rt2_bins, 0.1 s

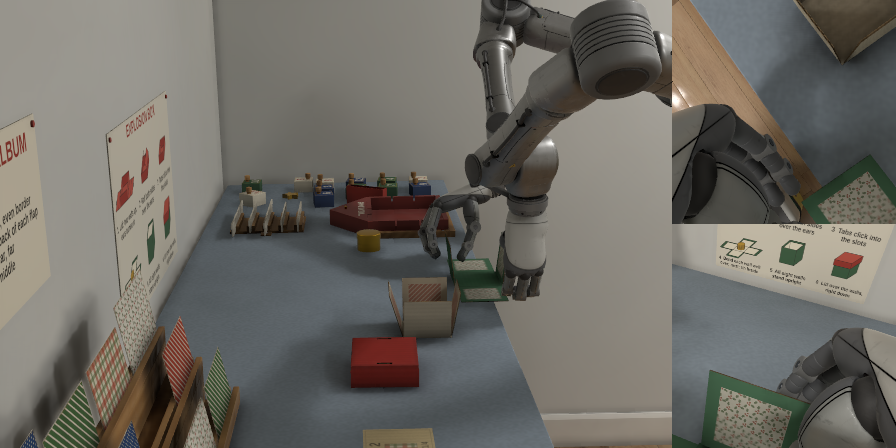R 570 -71 47, 15 42 -90, 99 0 16, 31, tips 15 27 134, 25 74 136, 7 74 135, -11 75 131. L 481 92 47, 0 -71 -70, 0 -70 71, 21, tips 15 -32 135, 25 -70 135, 7 -70 136, -11 -70 131. Base. Camera 744 1726 591, 2 -97 -26, -100 -1 -3

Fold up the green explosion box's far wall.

0 127 127 123 128 128 128 179 128 128 128 128 128 128 128 128 128 128 128 128 128 127 118 128 128 128 202 128 128 128 128 128 128 128 128 128 128 128 128 128 128 128
